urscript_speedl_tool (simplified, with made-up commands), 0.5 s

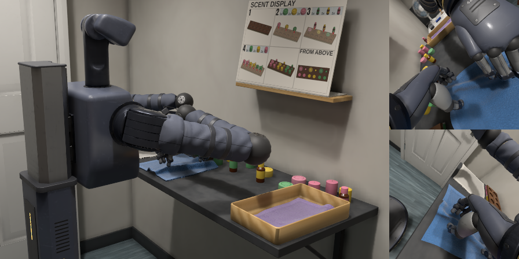R -99 494 1508, -1 100 1, -59 -1 81, 30, tips 15 28 123, 21 71 125, 4 74 125, -12 73 122, -28 76 109. L 12 495 1592, 0 100 -1, -59 1 81, 56, tips 15 -12 125, 21 -83 125, 4 -83 125, -13 -82 122, -28 -83 109. Base. Camera 1342, 0 24 97, 100 -1 0

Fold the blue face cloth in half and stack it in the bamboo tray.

right: speedl(in_tool([-0.004, -0.053, -0.004, -0.01, 0.00, -0.01]), a=5)
right: rq_move(182)
right: set_thumb([0.000, -0.002, 0.003])
right: set_index([0.000, -0.007, 0.002])
right: set_middle([0.000, -0.008, 0.000])
right: set_ring([0.000, -0.010, 0.000])
right: set_little([0.000, -0.010, 0.000])
left: speedl(in_tool([0.004, -0.049, -0.003, 0.00, -0.02, -0.02]), a=5)
left: rq_move(179)
left: set_thumb([0.000, -0.014, 0.001])
left: set_index([0.000, 0.023, 0.000])
left: set_middle([0.000, 0.031, 0.000])
left: set_ring([0.000, 0.020, 0.000])
left: set_little([0.000, 0.026, 0.000])
set_base([0.000, 0.000, 0.000])
